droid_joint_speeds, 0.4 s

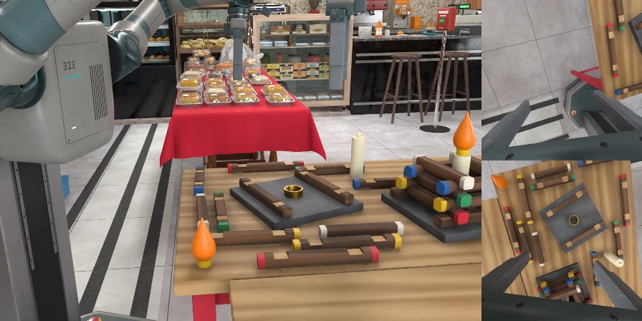R joints 131 -5 -136 57 -30 82 -140, 681 26 1087, 0 0 -100, 0 100 0, 128. L joints 31 111 -16 123 122 -89 40, 342 492 1025, 0 -15 -99, 25 -96 15, 128. Torso joints 594. Base. Camera 746 -917 1213, -26 92 -30, 96 27 -2

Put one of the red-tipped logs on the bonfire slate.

[0.00, 0.00, 0.00, 0.00, 0.00, 0.01, 0.00, 0.00, 0.36, -0.54, -0.40, 0.04, -0.30, -0.13, 0.50, 0.00, -0.003, 0.000, 0.000, 0.000]
